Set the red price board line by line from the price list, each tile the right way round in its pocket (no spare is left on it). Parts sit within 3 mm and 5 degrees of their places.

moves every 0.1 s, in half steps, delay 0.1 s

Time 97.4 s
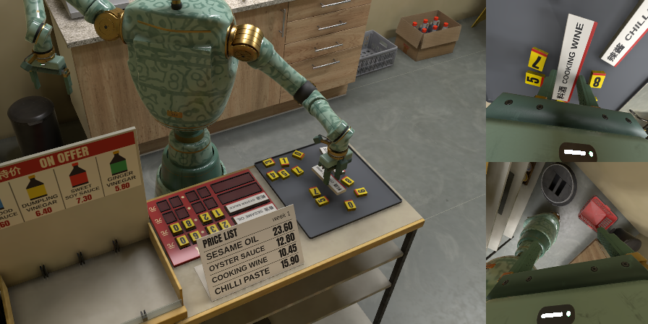C543 R341764614500600499402500522110e326683680 L581825573501600500580500560039e563779643

L391494487500440502500e497502504
L385498486500438502500e499502494
L381500488500436502500e500502486
L381500488500436502500e499504476
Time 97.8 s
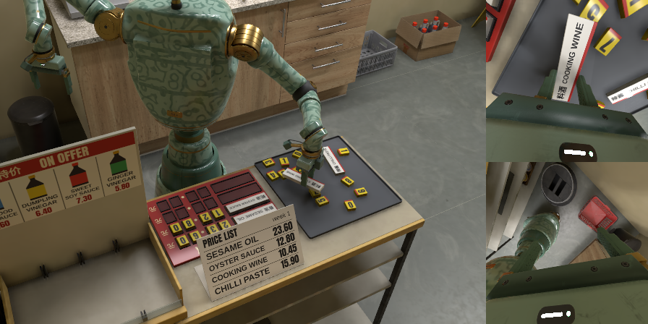C543 R341764614500600499402500522110e326683680 L554825570501600500539500592039e562780642

L381498486500436502500e499506464
L381500486500434502500e494508453
L381500486500434502500e489512446
L381500486500436502500e480516439
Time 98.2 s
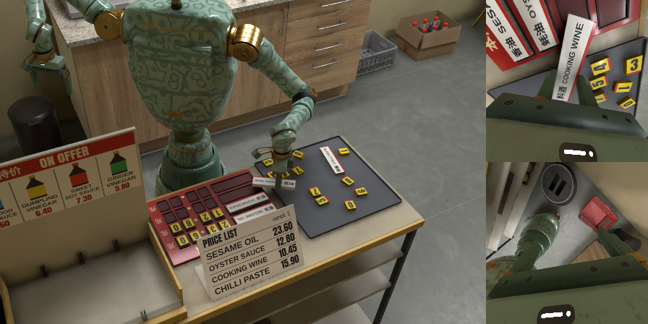C543 R341764614500600499402500522110e326683680 L531825568501600500498500600039e561782633

L389498487500440502500e472518438
L399498488498446502500e467520443
L422502491498458502500e467518457
L448506493500472502500e474516472
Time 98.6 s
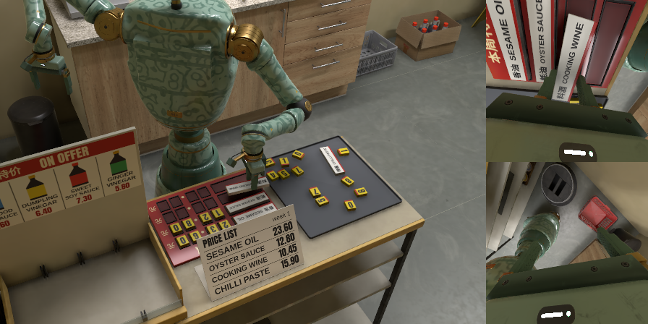C543 R341765614500600499402500522110e326683680 L510825565500600499460501591039e555785621

L474510496500486502500e481512489
L492512499e487510504
L500512500500500500500
L502510500
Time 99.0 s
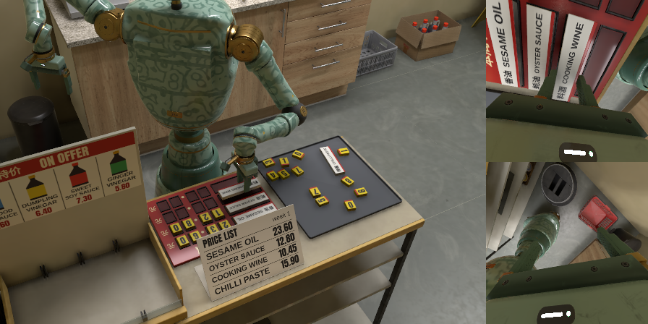C543 R341764614500600499402500522110e326683680 L507827565500600500454500589039e552788620

hold
hold
hold
L500504502500498500500
L500510502
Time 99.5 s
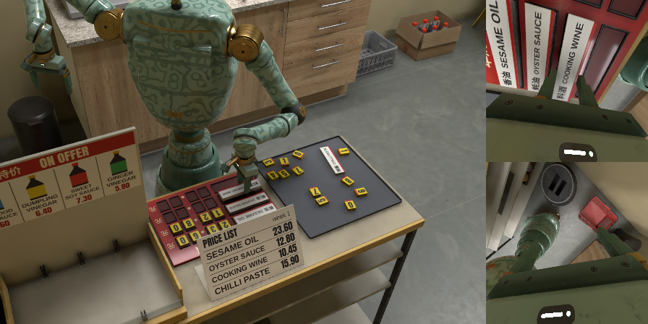C543 R341764614500600499402500522110e326683680 L507829565500600500454500589039e551788621

L502512502
L502510500
L500510500
L498508500500500500510
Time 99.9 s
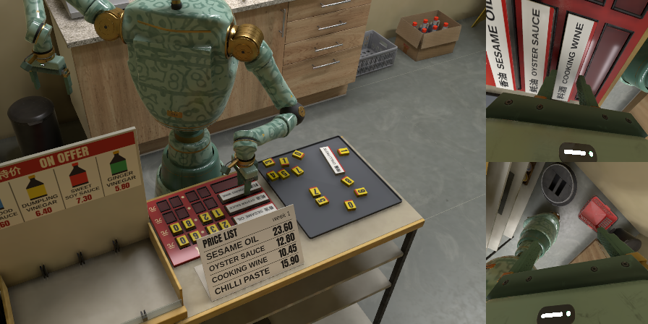C543 R341764614500600499402500522110e326683680 L507831565500600500453500588039e550789622

L498504500500500500505
L500498500
L500484500
L504468501500498500500e514490490
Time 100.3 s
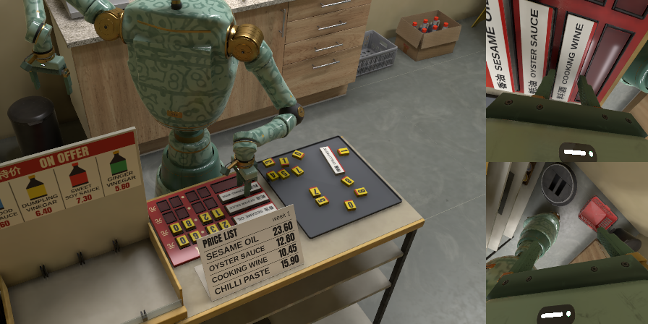C543 R341764614500600499402500522110e326683680 L507830565500600500453500588044e550789622

L521464507500492500500e526480500
L544464516500484500504e544468514
L573454528500474500500e564452533
L594448537500466500500e574440552
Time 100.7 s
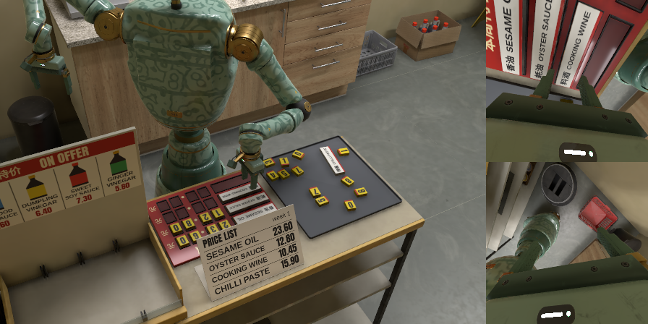C543 R341765614500600499402500522110e326683680 L516822568500600499443501582048e560782625

L603464544500462500500e556448578
L606488551502460500500e525470600
L605498557502460500500e501486609
L606500563500458498500e487492607
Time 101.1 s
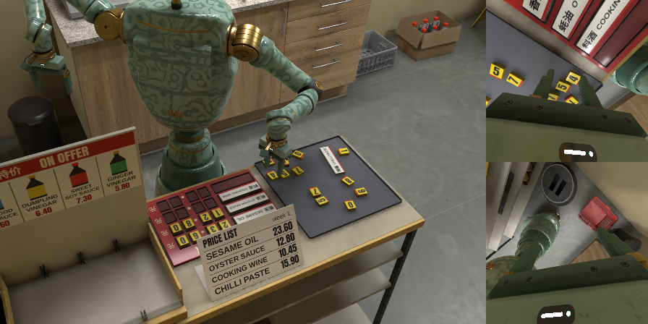C543 R341764614500600499402500522110e326683680 L539817579499600499422500563048e566775645

L606502565500458498500e476494600
L604502569502458498500e470494589
L601502570502458498500e465498578
L601506572500458498500
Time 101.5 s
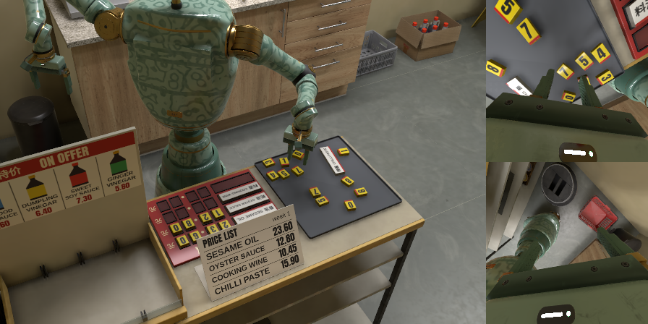C543 R341764614500600499402500522110e326683680 L561817593499600499407500536048e560774664

L601516572500458498500
L601524574502458498500
L601528574502458498500e466512526
L599528572500458498500e472516512
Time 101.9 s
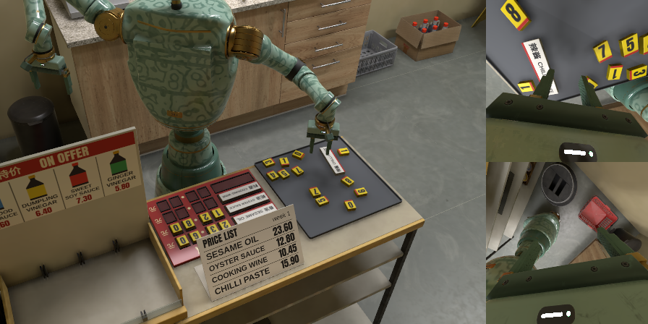C543 R341764614500600499402500522110e326683680 L582821608500600500400500505048e553775673

L596528568500460500500e483512504
L588526563500464498500e495508495
L570520550502472498500e499506492
L550514535502480498500
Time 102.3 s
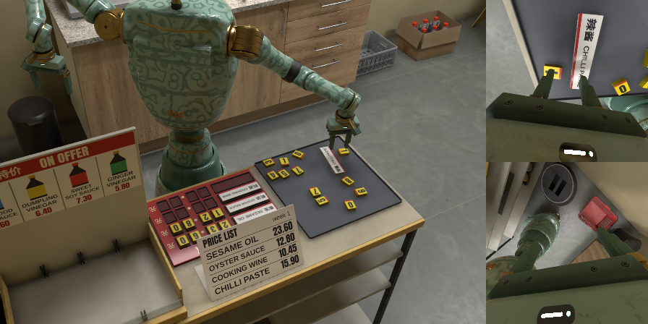C543 R341764614500600499402500522110e326683680 L601826620500600499402500480048e551776673

L526508518500488498500
L507504507
hold
hold
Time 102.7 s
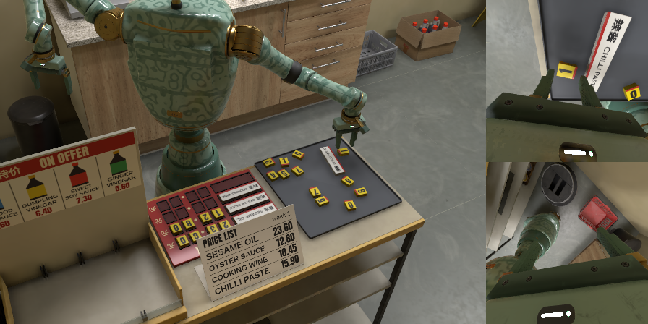C543 R341764614500600499402500522110e326683680 L604827623500600500403500474048e552777672

hold
hold
L500502500
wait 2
L502500500
hold
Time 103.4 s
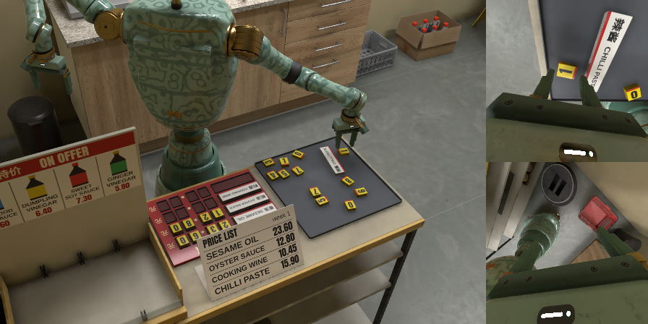C543 R341764614500600499402500522110e326683680 L604827622500600500403500474048e551777672

hold
L500516500
L500532502
L498534502
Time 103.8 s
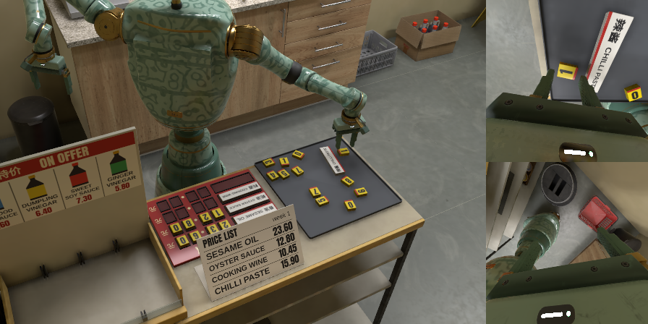C543 R341764614500600499402500522110e326683680 L604830623500600500403500474048e551778671

L498524500500500500460
L500512500500500500460
L500504500500500500460
hold
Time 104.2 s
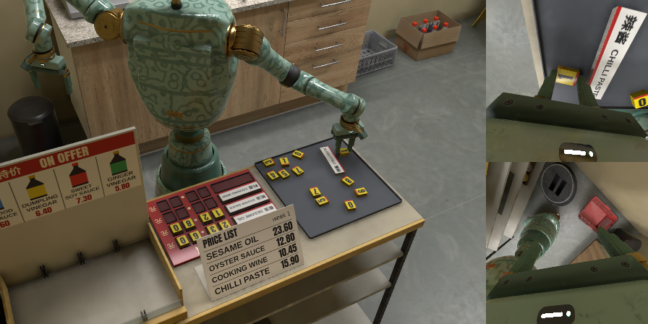C543 R341765614500600499402500522110e326683680 L604834623500600500403500474039e550779670

L502500500
L502484500
L498466498
L482458485500506500500e509488509
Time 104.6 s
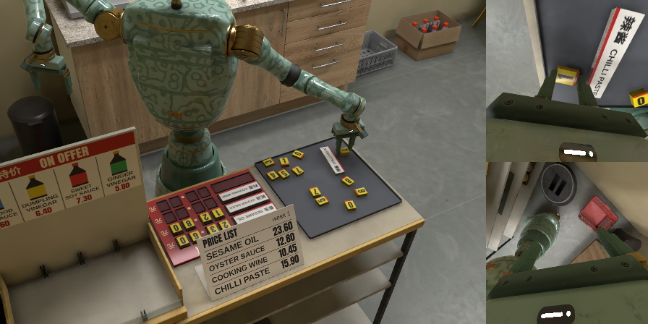C543 R341764614500600499402500522110e326683680 L604830622501600500403500474039e551778672

L462464469500514500500e505492507
L438478449500522500500e502498500
L420490435500528502500e501502494
L407496427500532502500e504506486
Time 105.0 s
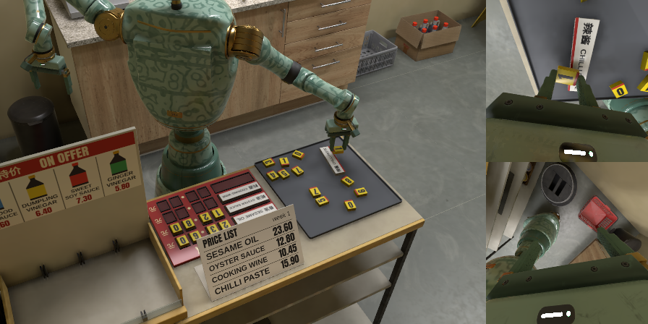C543 R341764614500600499402500522110e326683680 L592825612501600500401501489039e551777672

L399498426500534502500e507508479
L395500425500534502500e510510473
L393500427500534502500e513510463
L392500431500534502500e516512456
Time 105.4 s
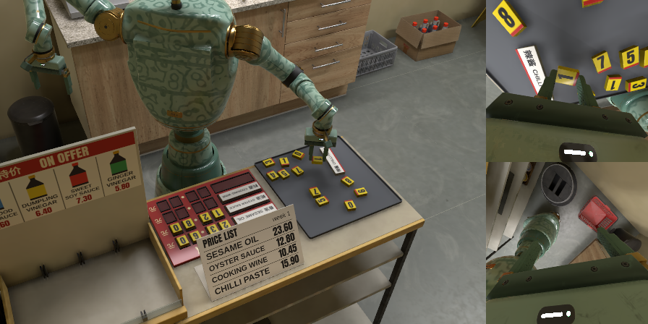C543 R341764614500600499402500522110e326683680 L569825596501600500401501514039e553779666

L392500433500534502500e519512446
L390500435500534502500e521512436
L388500436500534500500e518514426
L387500438500534502500e512516415
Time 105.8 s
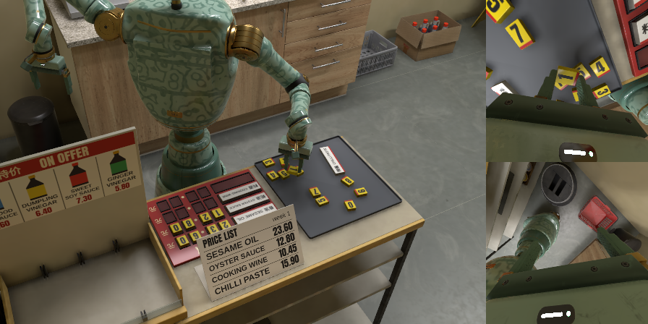C543 R341764614500600499402500522110e326683680 L546825583501600500408501539039e557782653

L387498438500534502500e505516406
L387498440500534502500e493518400
L385500442500534502500e478522398
L385500442500534502500e461526398
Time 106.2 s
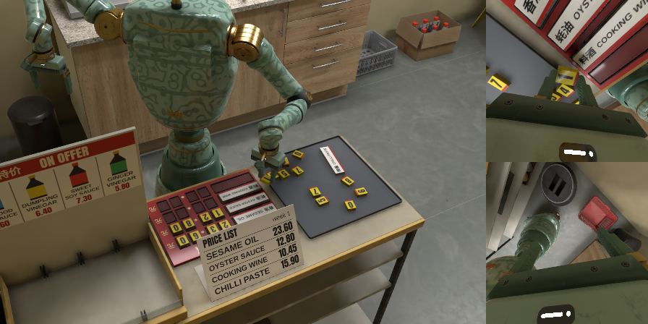C543 R341764614500600499402500522110e326683680 L521825570501600500421500561039e556786631

L385498442498534502500e456518393
L383498444498534502500e450510394
L384498446500534502500e441504399
L390498451500532502500e436502410
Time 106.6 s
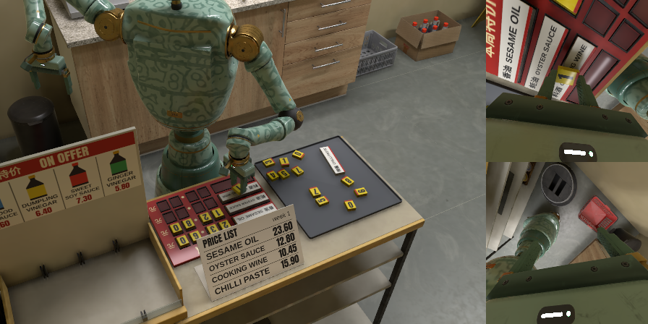C543 R341764614500600499402500522110e326683680 L497825558501600500438500579039e545788609

L401500454500530502500e429504430
L426502466500522502500e436508455
L451504477498514502500
L473510488498508500500
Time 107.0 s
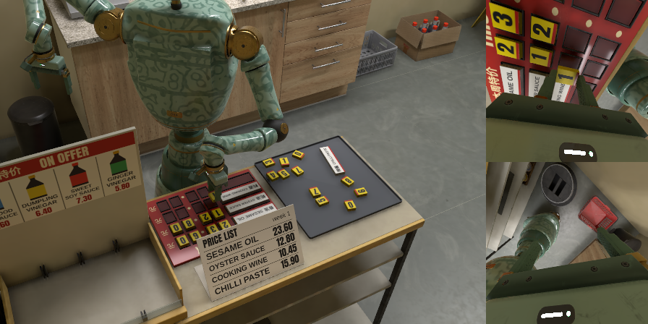C543 R341765614500600499402500522110e326683680 L480826551500600500452500588039e532790598

L493512495
L500512500
L502510500
hold
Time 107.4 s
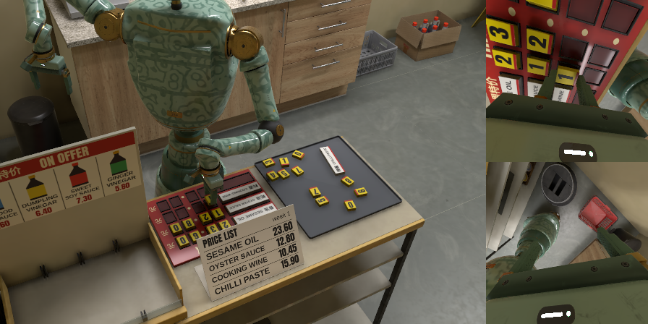C543 R341764614500600499402500522110e326683680 L479829550500600500454501589039e530791599

L500500500
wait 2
L500504502
L498508502
L498510502
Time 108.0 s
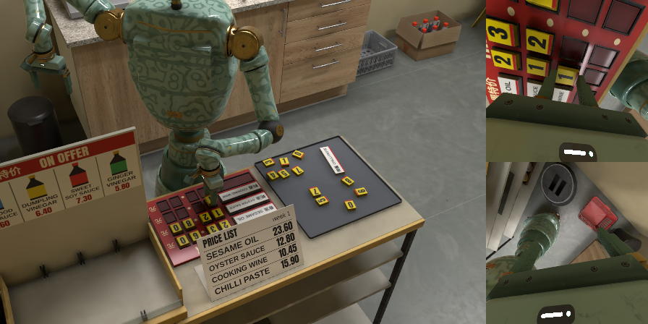C543 R341764614500600499402500522110e326683680 L479829550500600500454501589039e530791599

L500512500
L500510500
L500508500500500500510
L500504502500500500505
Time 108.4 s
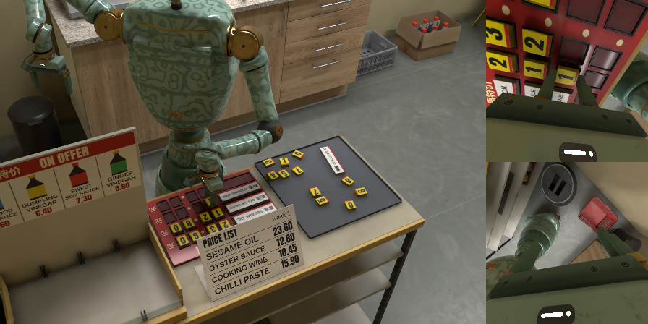C543 R341764614500600499402500522110e326683680 L479831550500600499454501589039e529792600

hold
hold
L502496500
L502482500
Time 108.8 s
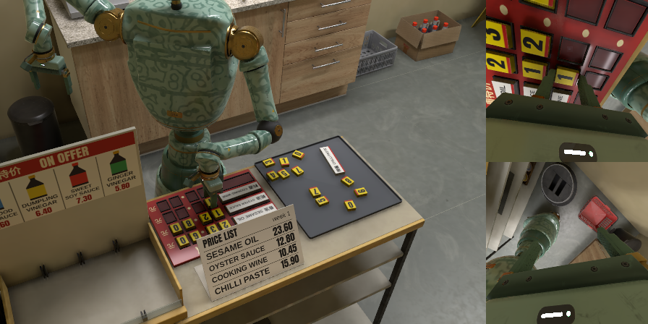C543 R341764614500600499402500522110e326683680 L479832550500600500454500589044e530792600

L504470501
L524468499500502500500e521488495
L550472501500504500504e540486505
L582484503502504502500e562484523
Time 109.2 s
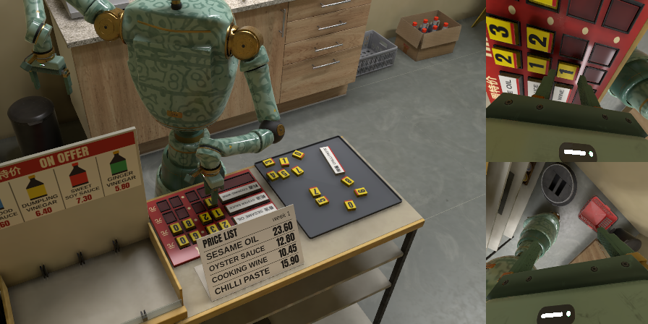C543 R341765614500600499402500522110e326683680 L482826550500600499454501589046e535789599

L607494502502506500500e572482536
L621498502500506500500e574480546
L627500501500508500500e572476550
L631500502500508500500e566474551
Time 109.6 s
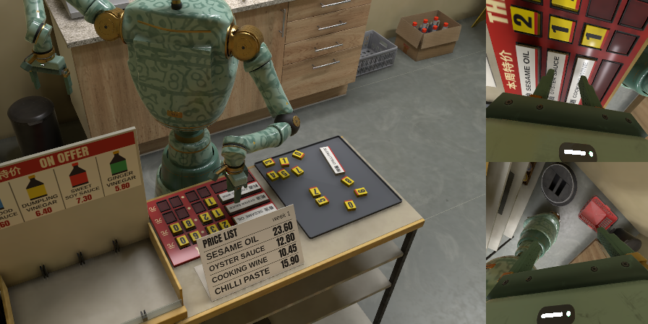C543 R341765614500600499402500522110e326683680 L506825551499600500458500591048e550785609

L631498502500506498500e556474550
L629500503500506498500e546474547
L629500503500508498500e539476542
L631500502500508498500e529480536
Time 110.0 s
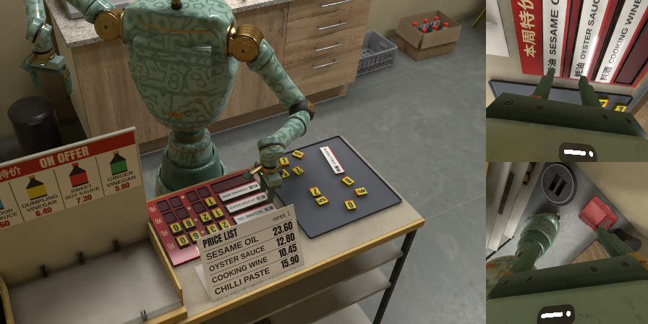C543 R341764614500600499402500522110e326683680 L534825551499600500463500593048e561779619

L629500501500508500500e523484527
L629500501500506500500e517486521
L629500503500506498500e515486510
L629500503500508498500e512486502
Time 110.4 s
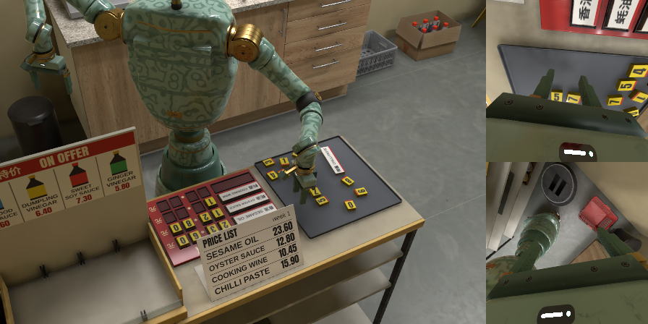C543 R341764614500600499402500522110e326683680 L562825551499600500468500595048e565776624

L629500503500508498500e511484491
L623504503500506498500e511484481
L611510501500506498500e508484473
L589512502
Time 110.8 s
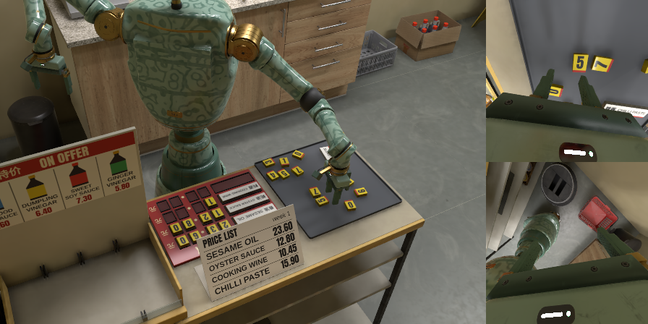C543 R341765614500600499402500522110e326683680 L589825552499600500474500596048e568772620

L562512502500502498500
L532508500500502498500
hold
hold
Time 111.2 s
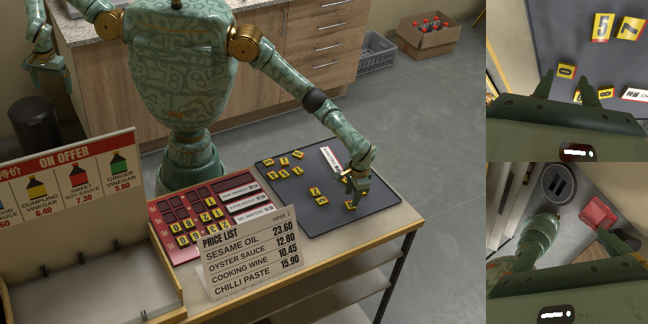C543 R341764614500600499402500522110e326683680 L601827552499600500476500597048e568770617

hold
hold
hold
L500518502
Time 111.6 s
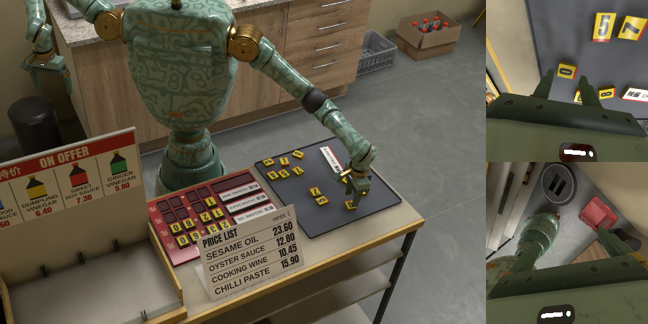C543 R341764614500600499402500522110e326683680 L600827552500600500476500597048e568770617

L502534502
L502534502
L502524500498500500460
L500512500498500500460
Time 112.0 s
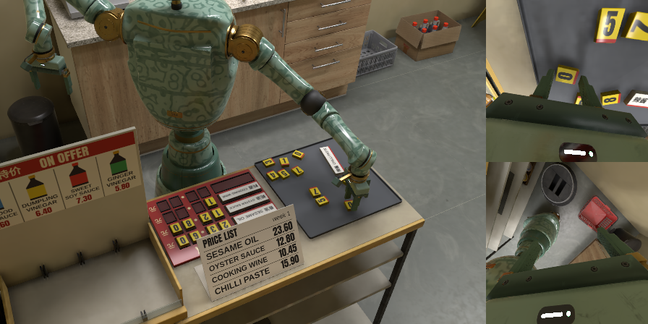C543 R341764614500600499402500522110e326683680 L601834552500600500476500597040e567772616

L500504500500500500461
hold
L500500500
L500484500
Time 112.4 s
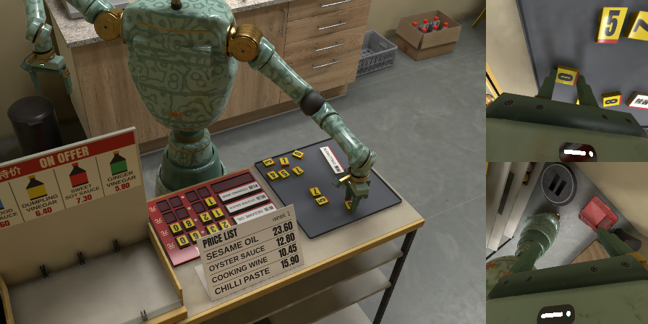C543 R341765614500600499402500522110e326683680 L601834552500600500476500597039e567772616

L496466501
L476458501
L450462497500498500500
L420476495500496500500e491516521
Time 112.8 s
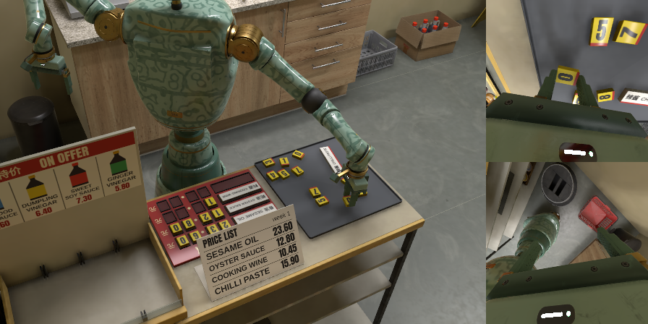C543 R341764614500600499402500522110e326683680 L595827552500600499475501597039e568771619

L396488494502494500500e487522518
L380496494502494502500e486520514
L374498493500494502500e487518508
L370500494500492502500e484516500
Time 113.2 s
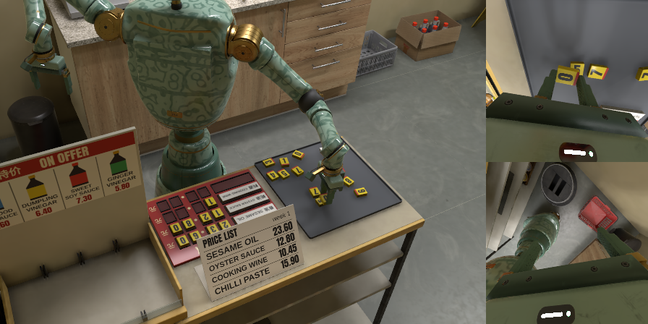C543 R341764614500600499402500522110e326683680 L571825551501600500471501596039e565776623

L370502494500492502500e483516490
L370500492500494502500e481516479
L370500492500494502500e478518471
L372500493502494502500e471518464
